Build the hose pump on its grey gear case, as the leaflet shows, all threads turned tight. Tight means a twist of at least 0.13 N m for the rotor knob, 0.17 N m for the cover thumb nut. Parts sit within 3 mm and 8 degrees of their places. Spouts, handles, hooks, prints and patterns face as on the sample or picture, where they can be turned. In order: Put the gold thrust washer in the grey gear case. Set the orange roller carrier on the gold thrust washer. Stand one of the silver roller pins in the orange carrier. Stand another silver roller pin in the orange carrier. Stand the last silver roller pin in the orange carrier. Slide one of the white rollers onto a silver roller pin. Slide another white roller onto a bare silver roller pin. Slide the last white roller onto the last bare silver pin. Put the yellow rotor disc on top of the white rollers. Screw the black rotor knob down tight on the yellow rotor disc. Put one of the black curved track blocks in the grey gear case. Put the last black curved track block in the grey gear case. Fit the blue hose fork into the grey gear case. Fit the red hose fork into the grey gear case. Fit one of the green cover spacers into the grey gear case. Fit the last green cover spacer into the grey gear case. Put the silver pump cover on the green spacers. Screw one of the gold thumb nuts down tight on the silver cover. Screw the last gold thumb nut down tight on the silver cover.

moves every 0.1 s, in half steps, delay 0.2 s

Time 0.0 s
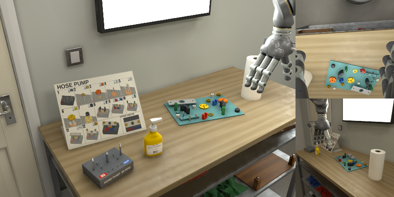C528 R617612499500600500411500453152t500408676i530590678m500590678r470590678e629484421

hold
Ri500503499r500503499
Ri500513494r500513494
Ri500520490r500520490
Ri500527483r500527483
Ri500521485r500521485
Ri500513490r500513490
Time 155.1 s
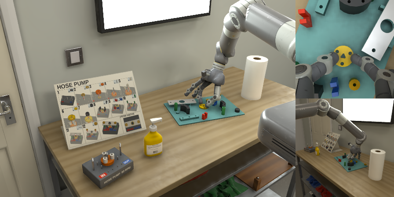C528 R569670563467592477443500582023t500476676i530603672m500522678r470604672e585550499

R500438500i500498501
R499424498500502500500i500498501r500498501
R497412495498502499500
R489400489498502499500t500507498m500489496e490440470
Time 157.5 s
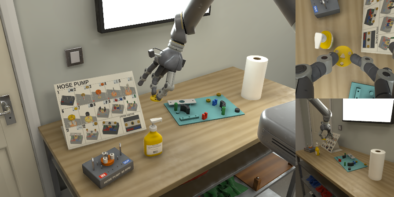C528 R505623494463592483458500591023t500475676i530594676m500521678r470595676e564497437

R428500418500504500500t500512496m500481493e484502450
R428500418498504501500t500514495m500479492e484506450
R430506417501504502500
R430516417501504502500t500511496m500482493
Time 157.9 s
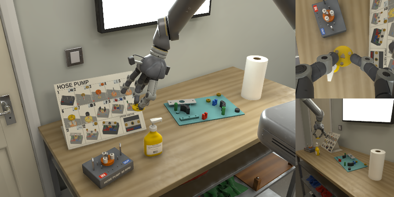C528 R489623476463592484461500592023t500475676i530594676m500521678r470595676e560497425

R431526421500504500500t500513495m500480492
R438546430500504500500
R448564439501504502500t500512496m500481493
R464572458t500513495m500479491e458544482
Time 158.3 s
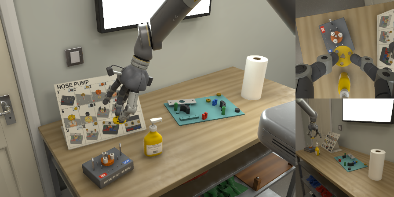C528 R473626458463592485464500593023t500475676i530594676m500521678r470595676e554501415

R479572475501502502500
R491562490
R499546498
R501524502498502501500
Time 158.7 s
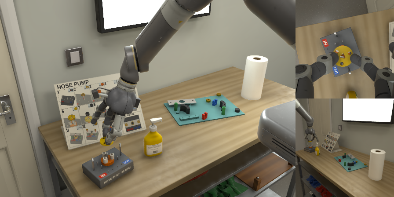C528 R464641448463592486466500594023t500475676i530594676m500521678r470595677e545510411

Rt500511496m500482493
Rt500507498m500489496r500499500
Rt500506498m500491497
hold
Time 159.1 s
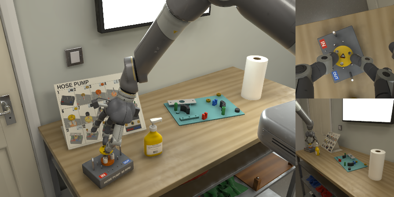C528 R463648448462592486467501594023t500475676i530594676m500521678r470595677e542514413

hold
Rr500501500
R502502501502500499500
R502506501
R500510500
R500512500
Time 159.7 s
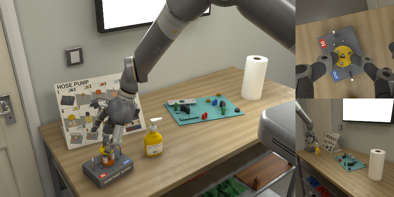C528 R464648448463592487467500594023t500475676i530594676m500521678r470595676e542514413

R501512502
R501510502
R500510500
R500510500
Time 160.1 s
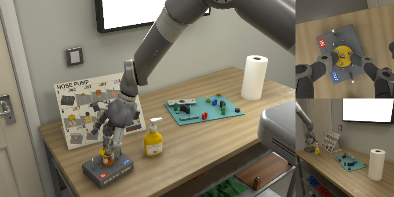C528 R464651448463592487467500594023t500475676i530594676m500521678r470595677e541515413

R500510500
R500510500
R502512499
R502512499t500507498m500490496
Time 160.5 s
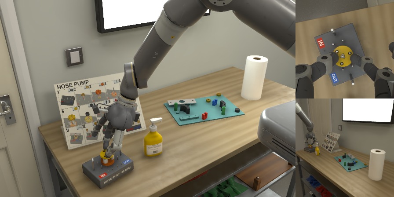C528 R463653448463592487467500594023t500475676i530594676m500521678r470595677e541517414

Rt500508497m500488495
Rt500510497m500486495
R500500500t500511496m500483494
hold
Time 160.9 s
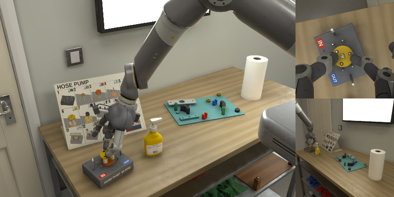C528 R463653448462592487467500594023t500475676i530594676m500521678r470595677e540517414

hold
hold
hold
hold
R502500499t500510497i500503499m500485495r500502499
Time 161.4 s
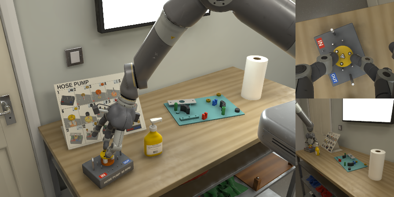C528 R463653448463592487467500594023t500475676i530594676m500521678r470595677e540517414

Rt500504498i500514493m500493497r500513493
Rt500497500i500521488m500503500r500517491
R500494500t500495500i500520487m500507500r500521487
R500474500t500494500i500516489m500508500r500516489
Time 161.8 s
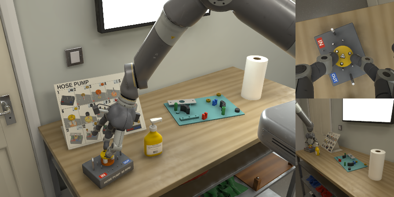C528 R464653448463592487467500594023t500475676i530603673m500521678r470602673e540517414

R502448501i500512491m500505500r500511491
R510424506t500498500r500507494
R519410516501500496500r500504496
R536410527r500505496
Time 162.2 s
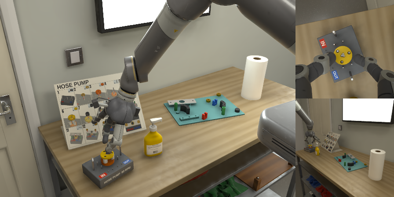C528 R464645448462592487467500594035t500470676i530624658m500528678r470621661e543513413

R555420541503500495500e546450496
R570442553502500493500i500502498r500502498
R578462560502498493500
R584480566500498494500
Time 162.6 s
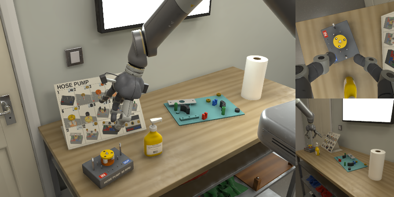C528 R473627455465593489467499594036t500470676i530623658m500528678r470624657e553501411

R589490567500500494500
R588496565502500493500e521484525
R586498564502500493500e516488522
R586500566502500491500
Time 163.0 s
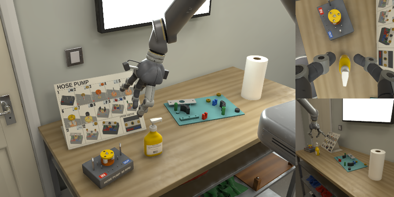C528 R493623469468594489467500594036t500470676i530623659m500528678r470624657e561494417

R589500567502500491500
R589500567502500493500
R588500563502498493500
R586500564502498493500e512500528
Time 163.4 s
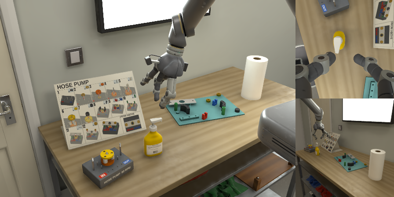C528 R512623483473596491467500594036t500470676i530623659m500528678r470624657e566491423

R586500566502500493500
R586502566502500491500
R586500566504500491500
R588500565504500493500
